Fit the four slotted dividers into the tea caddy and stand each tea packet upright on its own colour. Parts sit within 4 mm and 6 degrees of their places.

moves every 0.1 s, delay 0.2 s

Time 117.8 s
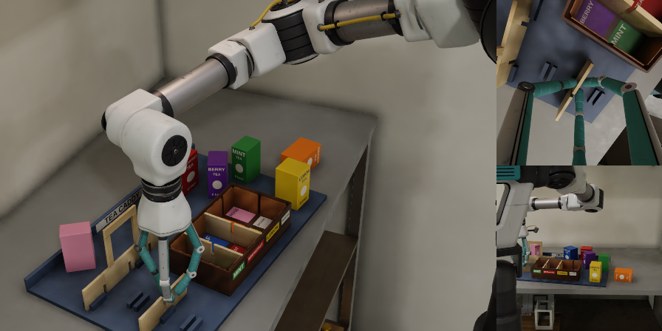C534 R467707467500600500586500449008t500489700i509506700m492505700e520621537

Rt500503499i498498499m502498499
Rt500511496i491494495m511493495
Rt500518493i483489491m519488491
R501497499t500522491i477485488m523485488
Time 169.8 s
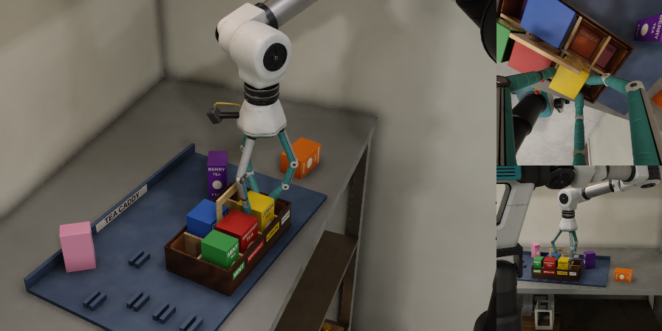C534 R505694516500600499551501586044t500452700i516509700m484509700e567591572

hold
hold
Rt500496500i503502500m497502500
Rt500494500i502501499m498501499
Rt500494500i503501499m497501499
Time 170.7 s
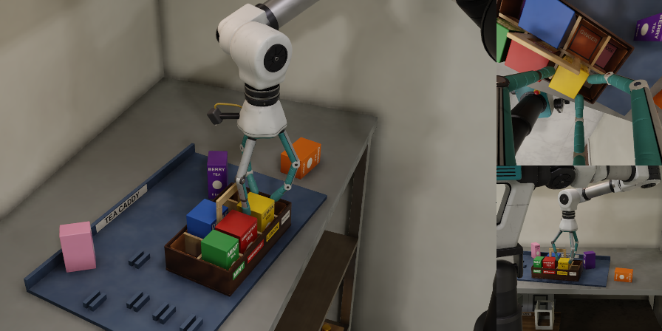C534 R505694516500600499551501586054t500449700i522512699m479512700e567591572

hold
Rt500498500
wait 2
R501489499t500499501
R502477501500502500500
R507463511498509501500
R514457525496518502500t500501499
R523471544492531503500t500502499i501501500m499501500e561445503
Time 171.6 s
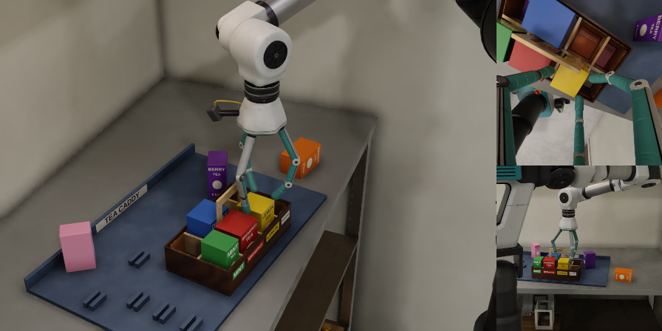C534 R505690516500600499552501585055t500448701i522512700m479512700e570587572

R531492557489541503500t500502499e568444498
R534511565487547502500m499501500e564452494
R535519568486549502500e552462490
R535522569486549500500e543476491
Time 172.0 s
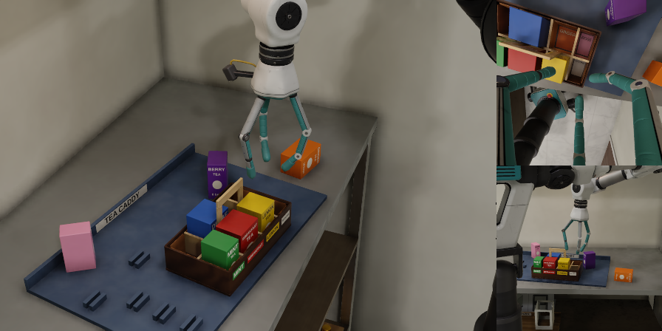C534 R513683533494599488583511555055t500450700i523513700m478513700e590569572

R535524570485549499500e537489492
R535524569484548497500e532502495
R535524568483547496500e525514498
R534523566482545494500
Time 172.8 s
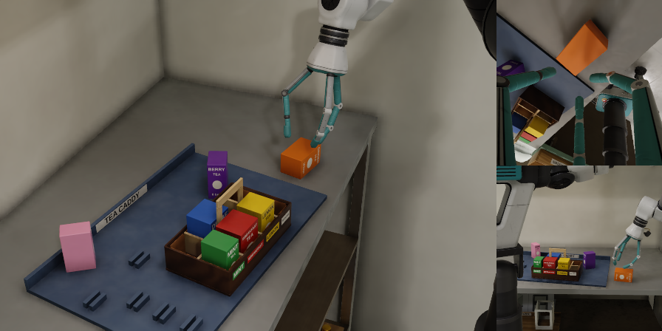C534 R534698575478592467588504453055t500450700i523513700m477513700e609570570

R501507502
hold
hold
hold
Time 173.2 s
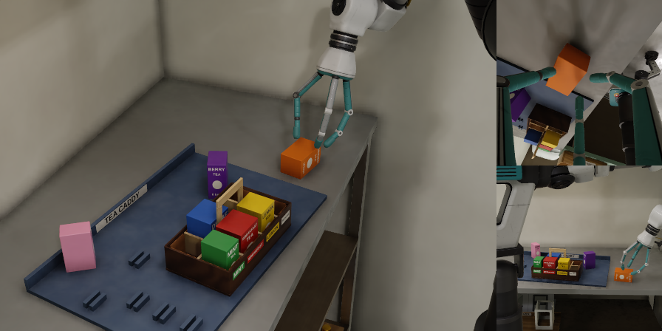C534 R536703580476590465582499443055t500450700i523513700m477513700e608572570

hold
hold
R500498498
R499498498
hold
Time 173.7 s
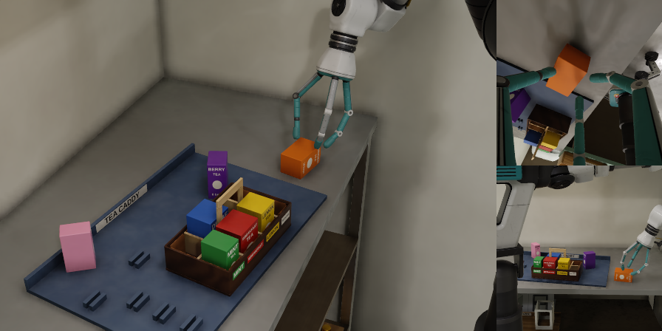C534 R536703580476591465582500443055t500450700i523513700m477513700e608572570

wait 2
Rt500493500i498499500m501499500
hold
Rt500493500
Rt500493500
Rt500493500
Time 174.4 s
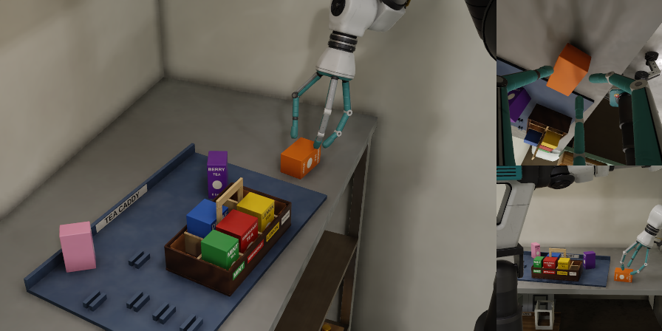C534 R536703580476591465582500443058t500444700i521512700m478513700e607572571

Rt500494500
Rt500497500
hold
hold
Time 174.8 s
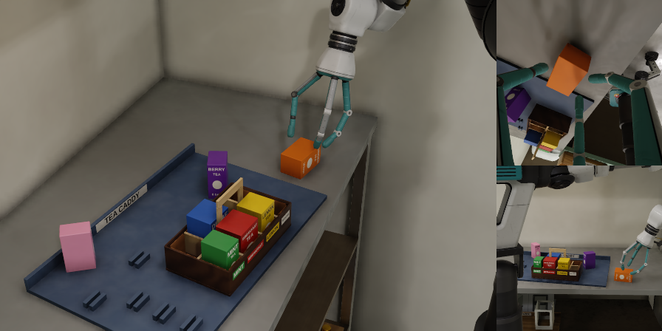C534 R536703580476591465582500443063t500435700i521512700m478513700e607572571

R500507498
R500516499
R500523499
R500523499
R500516499
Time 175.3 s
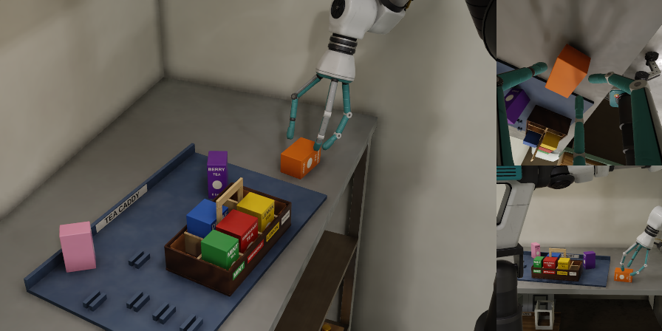C534 R536707580476591465582500443063t500435700i521512700m478513700e605575571

hold
hold
hold
hold
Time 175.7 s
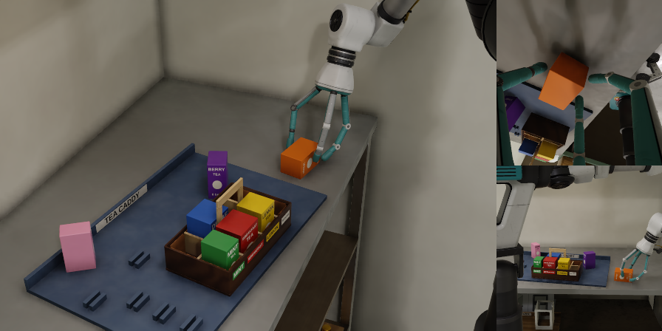C534 R536712580476591465582500443063t500435700i521512700m478513700e603577572

Rt500507500i497498500m503498500
hold
Rt500507500i497498500m503498500
Rt500507500i497498500m503498500
Rt500506500i496498500m503498500
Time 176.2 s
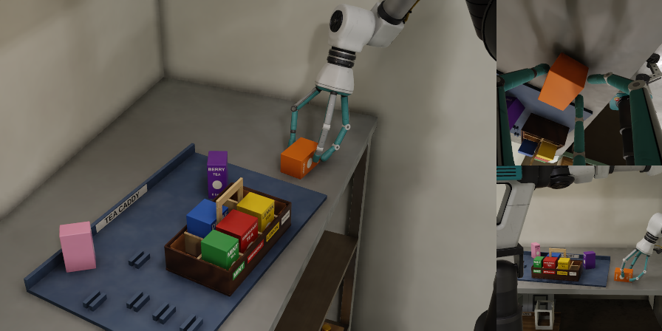C534 R536712580476591465582500443055t500442700i518510700m481511700e603577572

Rt500505500i496498500m504498500
Rt500506500m504498500
Rt500507500i496496500m504498500
Ri496495499m504496499
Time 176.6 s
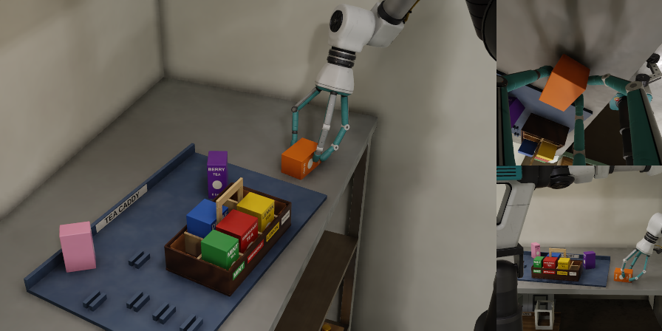C534 R536712580476591465582500443046t500447700i515510701m486510700e603577572

Ri496494498m504495498
Ri498493498m503494498
Ri498493498m502494498
hold
hold
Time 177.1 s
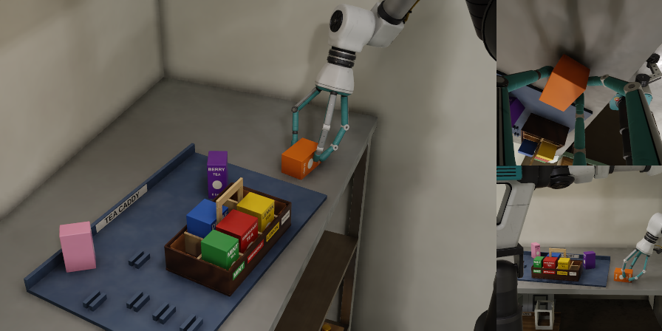C534 R536712580476591465582500443044t500447700i514508700m487508700e603577572

R500488498501500500500
R500478497503500500500
R500472494514496500500
R500473490526493499500e508460492
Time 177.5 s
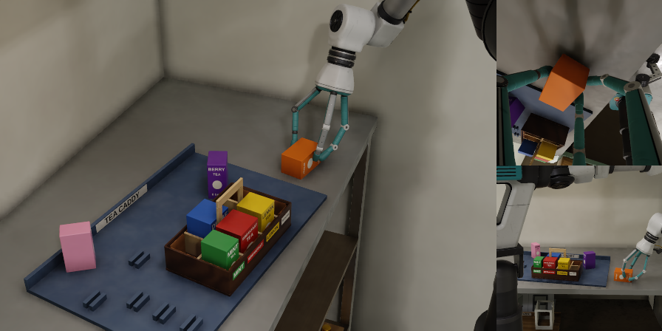C534 R536710580476591466582500443044t500446700i514508700m487507699e605575571

R498479488529491499500e498459493
R496485489526491499500e485467496
R496491491522492499500e474473498
R498495492520493498500e467476499
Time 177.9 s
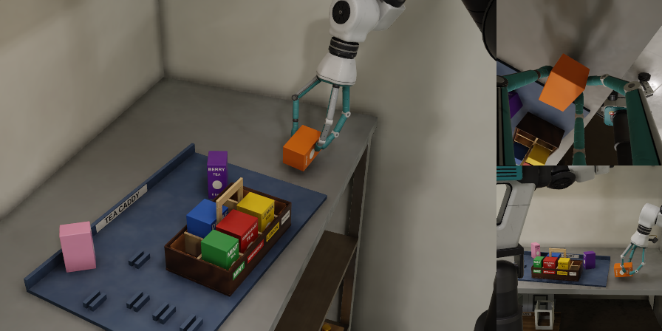C534 R536703579479597489586513451044t500446700i514508700m487507699e605561569

R499496490519493498500e463479498
R499497489518493497500
R499498490518494497500
R498498493518495497500
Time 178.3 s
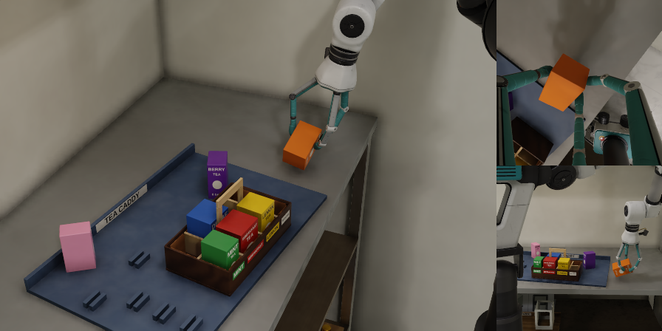C534 R536702577481598510590522463044t500446700i514508700m487507699e594552568

R498498495519495497500
R498498493525493494500e483528509
R497499489533490491500
R496500487539489489500
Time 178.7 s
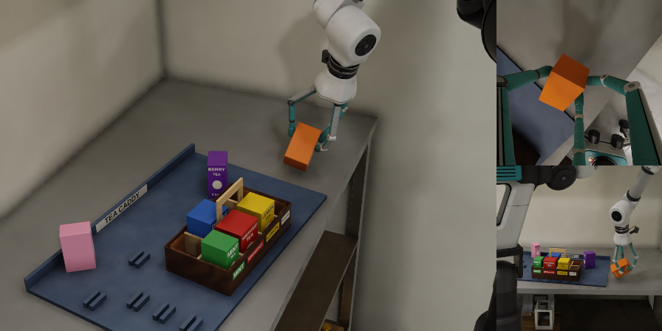C534 R535701576483594529594525475044t500446700i514508700m487507699e591557570

R495500486543489488500
R496501487543490486500
R497502486541492485500
R499503488534494486500
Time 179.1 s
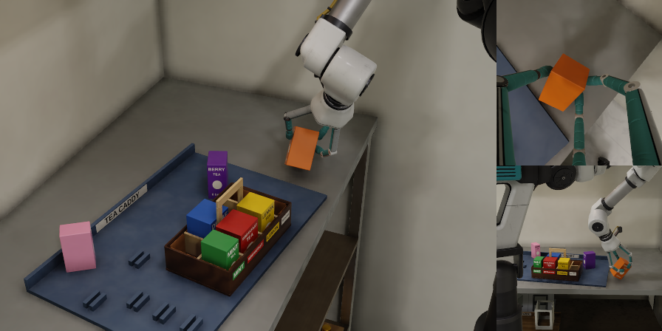C534 R534700575488575565598519497044t500446700i514508700m487507699e577581573

R502503489525497489500e468559486
R502501494517498492500e471533487
R501499497510499496500e477514491
hold
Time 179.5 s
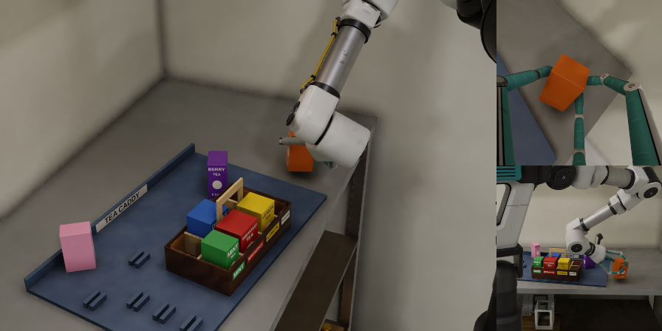C534 R534700573492548587600503508044t500446700i514508700m487507699e564605569

hold
hold
hold
hold
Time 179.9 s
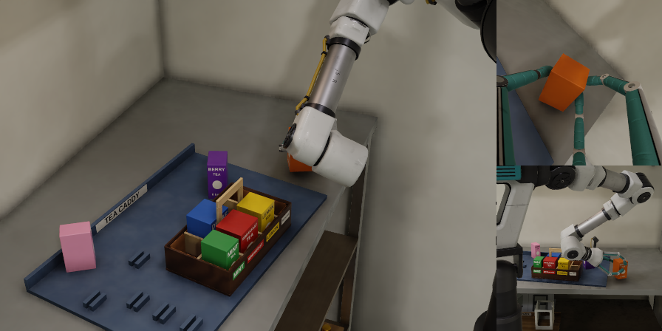C534 R533699573492542590600500509044t500446700i514508700m487507699e561606568

hold
hold
R502498500
hold
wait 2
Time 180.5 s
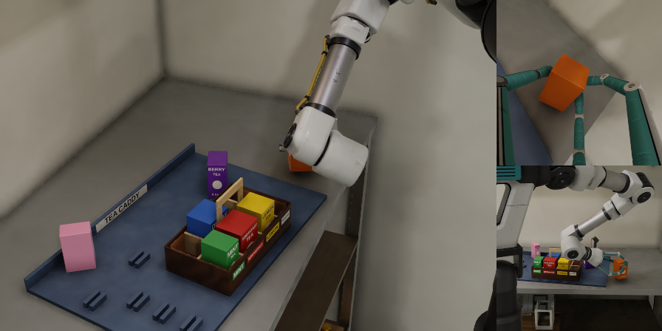C534 R534699573492543590600500509044t500446700i514508700m487507699e561605568

R500504498502499499500
R499508498503499499500e488507495
R498512498
R498512499
R500509499
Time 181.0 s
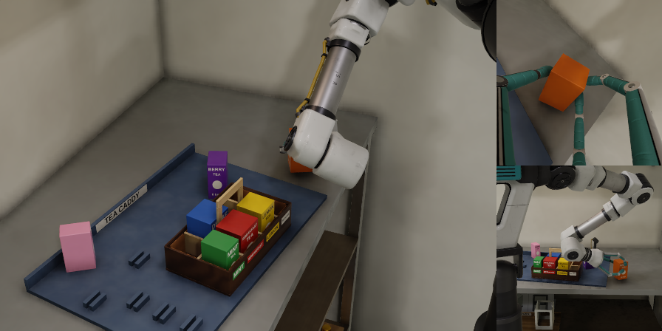C534 R533701573492541591600498509044t500446700i514508700m487507699e558608567

hold
hold
hold
Rt500493500i503502500m497501500
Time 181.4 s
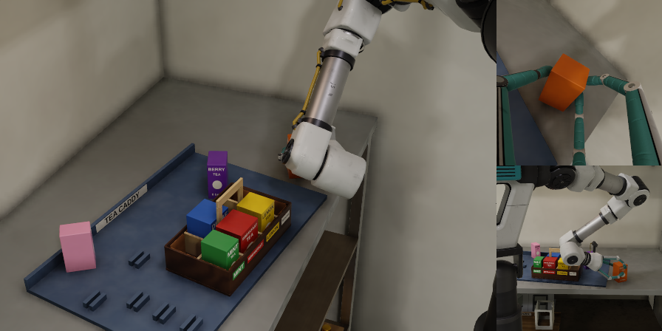C534 R533704573492540591600499509044t500446700i515508700m487507699e557609566

Ri502501499m498501499
Rt500493500i502501499m498501499
Rt500493500i503502500m497502500
Rt500495500i504503501m495503501
Rt500498499i504503500m495503501
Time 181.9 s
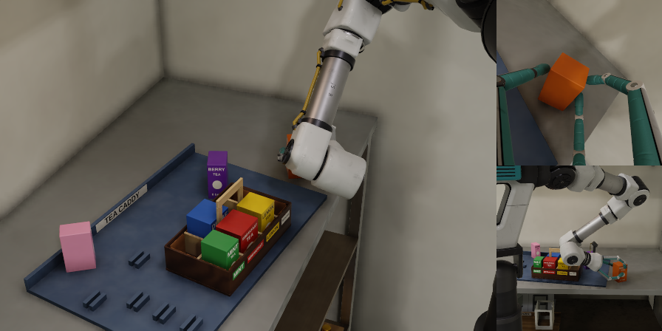C534 R533704573492541591600498510054t500437700i517509699m484509698e557609566

Ri504503500m495503501
Rt500501500m496503501
hold
Rm499501500
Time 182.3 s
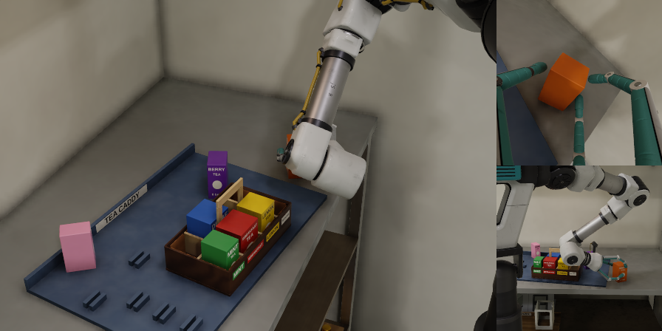C534 R533704573492541591600498510064t500435699i522513699m479512699e557609566

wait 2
R501489499
R501478500500499499500
R500465501496496493500
R499458503490493485500
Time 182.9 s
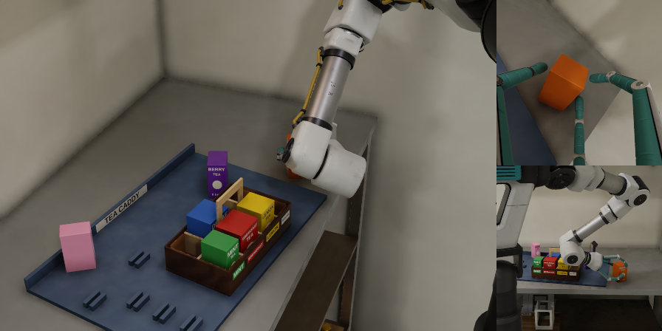C534 R533700573492541591599498510066t500435700i523513699m477513700e558608567

R497462505483487477500
R497471507478482471500
R496480509475477468500
R495484509474473468500
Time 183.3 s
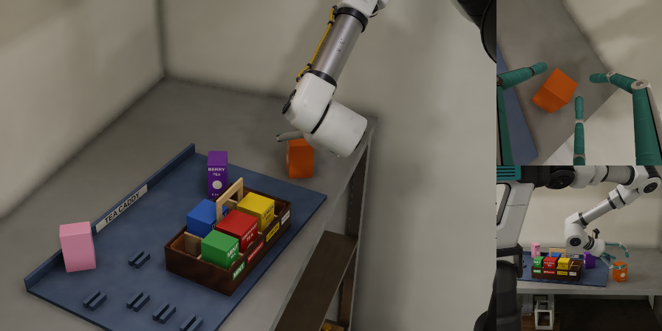C534 R532691574492557582595478524066t500435700i523513699m477513700e572590573

R495487510473470470500
R494488510473468473500
R494490510473466476500e544465492
R493492510472465480500e535472492
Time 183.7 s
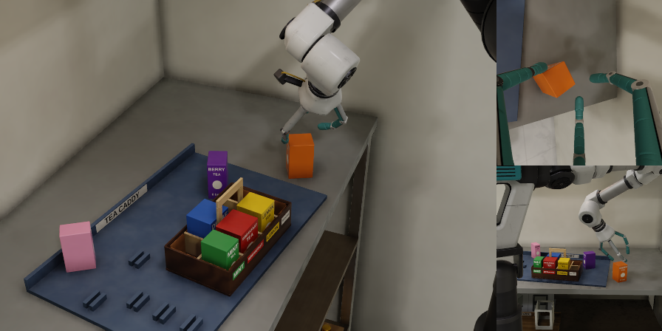C534 R531688576495581558569460561066t500435700i523513699m477513700e592573573

R493494510472464483500e524478493
R494495511473464486500e509479494
R494499511474464489500e501491498
R493503511474465492500
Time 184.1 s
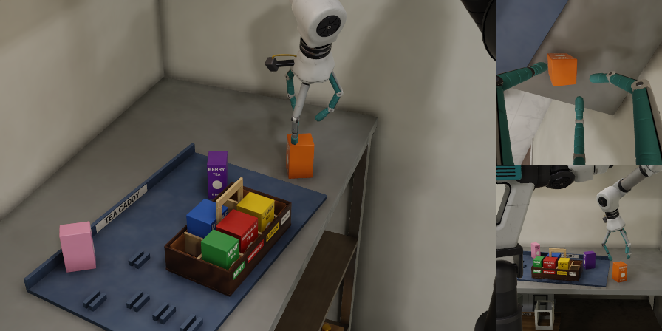C534 R529687578498596527529474592066t500435700i523513699m477513700e601564570

R494510508479472496500
R497516504486482499500
R499514500493491500500
R500507498498496500500
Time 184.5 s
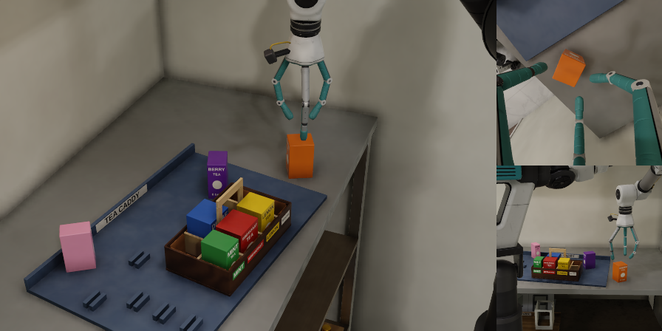C534 R527691580500600502495498600066t500435700i523513699m477513700e599565571

hold
hold
R501499498
hold
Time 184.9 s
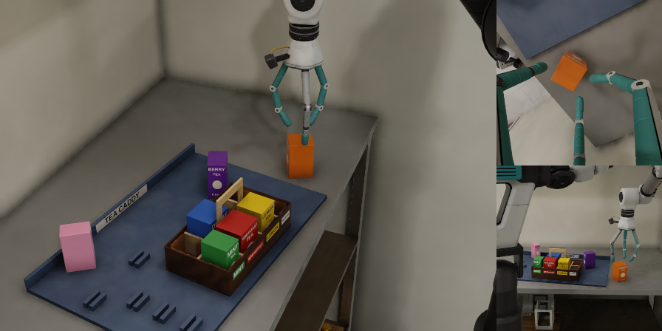C534 R527693580500600500491500600066t500435700i523513699m477513700e599566571

R501499498
R500499497
hold
R500499498
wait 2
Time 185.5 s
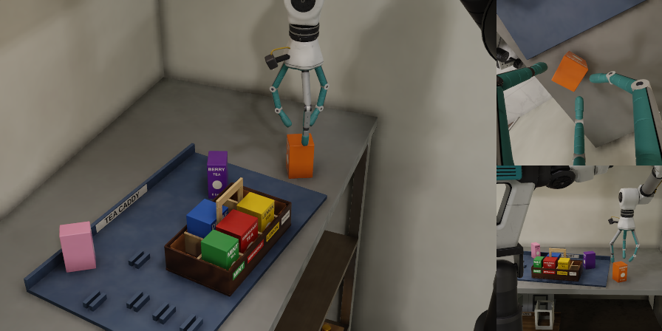C534 R527693579500600500491500600066t500435700i523513699m477513700e598566571

R500505499500501500500
R499511498
R499515498
R499515499
R500510499
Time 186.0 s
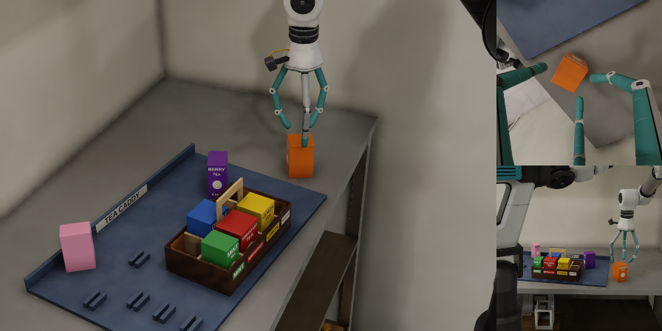C534 R526695579500600500492500600066t500435700i523513699m477513700e597568572

hold
hold
hold
Rt500507500i497498500m503498500
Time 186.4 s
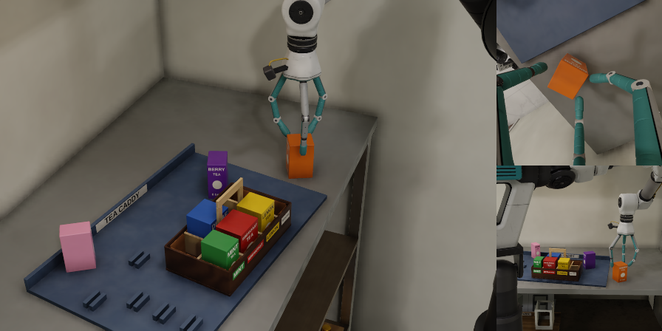C534 R526699579500600500492500600066t500435700i523513699m477513700e595569572

hold
Rt500507500m503498500
Rt500507500i497498500m503498500
Rt500507500i497498500m503498500
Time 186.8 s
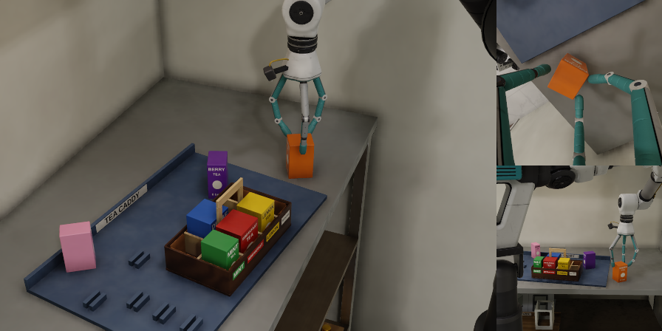C534 R526699579500600500492500600056t500443700i520512699m480512700e595569572

Rt500507500i497498500m504498500
Rt500507500i497499500
Rt500507500i498499500
Rt500507500i497498500m502498500
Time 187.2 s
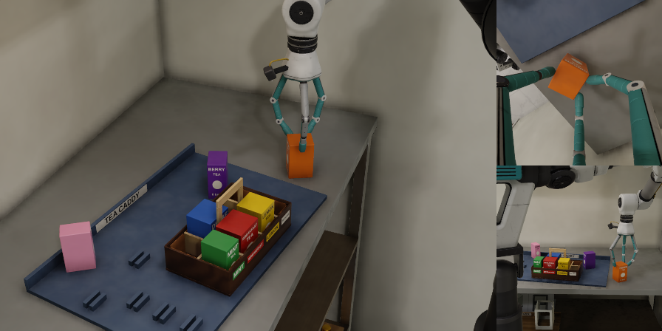C534 R526699579500600500492500600045t500452700i516511700m484511700e595569572

Rt500507500i497496500m503496499
Rt500507499i498495499m503494498
Ri498494498m503493498
Ri498494498
Ri497494499
R500493498
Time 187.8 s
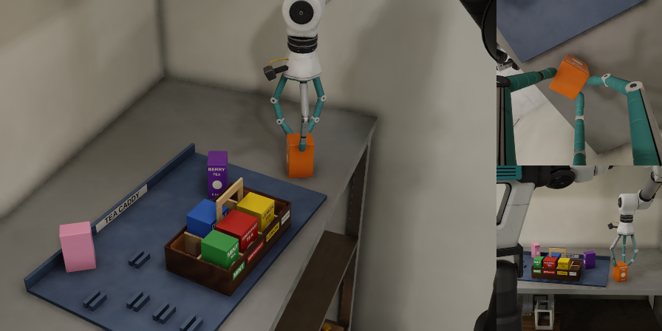C534 R526699579500600500492500600044t500452700i516510700m484509700e595569572

R500483498
R496470491500503500500
R487459479500507500500
R478453464500511500500
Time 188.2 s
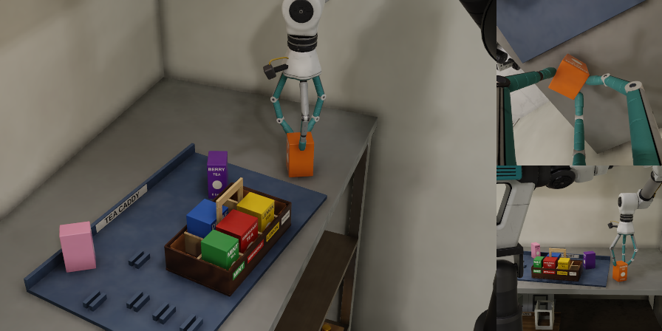C534 R526696579501600500492500600044t500452700i515509700m484509700e597567572

R471451454500514500500
R468451449500516500500e491506502
R467452447500516500500
R467452447500517500500
